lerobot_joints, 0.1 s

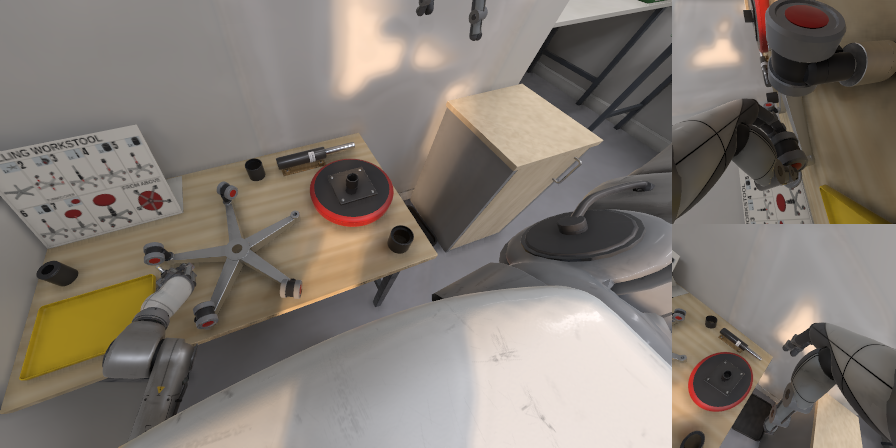R joints 43 95 -6 105 -89 88 -154, 506 -417 1249, 0 0 -100, 100 0 0, 104, tips 9 -10 133, 26 112 135, 7 113 135, -11 43 72. L joints -15 25 -24 118 -7 -31 -43, 514 276 762, 75 39 -54, -46 89 -1, 45, tips 14 -20 134, 24 -81 135, 6 -81 135, -11 -43 65. Torso joints 728. Base. Head -25 57. Camera 116 -30 1413, 49 -23 -84, -42 -91 0
{"right_j1.pos": 42.8, "right_j2.pos": 95.5, "right_j3.pos": -6.3, "right_j4.pos": 104.5, "right_j5.pos": -88.6, "right_j6.pos": 87.6, "right_j7.pos": -154.0, "right_grip.pos": 100, "right_thumb_x.pos": 8.7, "right_thumb_y.pos": -10.1, "right_thumb_z.pos": 133.0, "right_index_x.pos": 25.8, "right_index_y.pos": 112.2, "right_index_z.pos": 135.0, "right_middle_x.pos": 6.5, "right_middle_y.pos": 112.7, "right_middle_z.pos": 135.3, "right_ring_x.pos": -11.2, "right_ring_y.pos": 43.2, "right_ring_z.pos": 71.7, "left_j1.pos": -15.3, "left_j2.pos": 25.1, "left_j3.pos": -24.0, "left_j4.pos": 118.1, "left_j5.pos": -7.1, "left_j6.pos": -30.7, "left_j7.pos": -42.6, "left_grip.pos": 43, "left_thumb_x.pos": 13.6, "left_thumb_y.pos": -19.9, "left_thumb_z.pos": 133.9, "left_index_x.pos": 24.3, "left_index_y.pos": -81.0, "left_index_z.pos": 135.2, "left_middle_x.pos": 5.7, "left_middle_y.pos": -80.7, "left_middle_z.pos": 135.2, "left_ring_x.pos": -10.7, "left_ring_y.pos": -43.5, "left_ring_z.pos": 64.9, "t1.pos": 727.7, "forward.pos": 0.0, "left.pos": 0.0, "turn_left.pos": 0.0, "pan.pos": -24.7, "tilt.pos": 57.2}

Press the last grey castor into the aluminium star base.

{"right_j1.pos": 42.5, "right_j2.pos": 95.5, "right_j3.pos": -6.2, "right_j4.pos": 104.6, "right_j5.pos": -88.6, "right_j6.pos": 87.5, "right_j7.pos": -154.0, "right_grip.pos": 100, "right_thumb_x.pos": 8.8, "right_thumb_y.pos": -9.9, "right_thumb_z.pos": 133.1, "right_index_x.pos": 25.9, "right_index_y.pos": 112.2, "right_index_z.pos": 134.9, "right_middle_x.pos": 6.5, "right_middle_y.pos": 112.7, "right_middle_z.pos": 135.4, "right_ring_x.pos": -11.9, "right_ring_y.pos": 42.8, "right_ring_z.pos": 71.6, "left_j1.pos": -12.0, "left_j2.pos": 25.8, "left_j3.pos": -24.6, "left_j4.pos": 123.4, "left_j5.pos": -0.4, "left_j6.pos": -38.0, "left_j7.pos": -40.3, "left_grip.pos": 29, "left_thumb_x.pos": 20.5, "left_thumb_y.pos": -74.7, "left_thumb_z.pos": 108.6, "left_index_x.pos": 22.1, "left_index_y.pos": -50.9, "left_index_z.pos": 126.2, "left_middle_x.pos": 5.4, "left_middle_y.pos": -51.1, "left_middle_z.pos": 123.1, "left_ring_x.pos": -10.7, "left_ring_y.pos": -44.5, "left_ring_z.pos": 61.9, "t1.pos": 728.7, "forward.pos": 0.0, "left.pos": 0.0, "turn_left.pos": 0.0, "pan.pos": -24.7, "tilt.pos": 57.2}
